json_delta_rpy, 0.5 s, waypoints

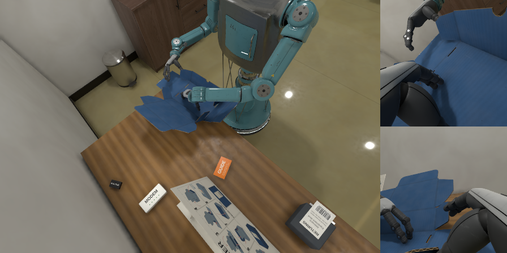R 430 -212 60, 27 84 -47, 94 -11 33, 96, tips 14 -13 123, 21 106 124, 4 106 125. L 481 -28 15, 1 -2 -100, 1 100 -2, 96, tips 15 13 123, 22 -106 124, 4 -109 125. Base. Camera 821 547 960, -21 -43 -88, -74 66 -14

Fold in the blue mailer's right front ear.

{"right": {"position": {"x": 4.0, "y": 81.3, "z": 0.1}, "rotation": {"roll": -0.4, "pitch": -5.2, "yaw": 9.4}, "thumb": {"thumb_x": 1.3, "thumb_y": 1.1, "thumb_z": 0.6}, "index": {"index_x": 0.0, "index_y": 0.1, "index_z": 0.0}, "middle": {"middle_x": -0.1, "middle_y": -0.3, "middle_z": 0.9}}, "left": {"position": {"x": -1.2, "y": 2.1, "z": -6.8}, "rotation": {"roll": 1.3, "pitch": 0.4, "yaw": -0.1}, "thumb": {"thumb_x": 0.2, "thumb_y": -4.2, "thumb_z": 1.0}, "index": {"index_x": -0.1, "index_y": -0.2, "index_z": -0.1}, "middle": {"middle_x": 0.8, "middle_y": 5.4, "middle_z": 1.4}}, "base": {"forward": -0.1, "left": 0.1, "turn_left": 0.0}}
